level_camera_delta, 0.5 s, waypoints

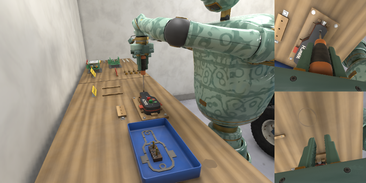R 22 227 1005, 1 100 0, 98 -1 21, 18. L 21 179 818, 0 100 -1, 88 0 48, 29. Base. Camera 375, -2 35 93, 100 5 0

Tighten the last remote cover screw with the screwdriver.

R500500500 L502505501500576499471 B500500500
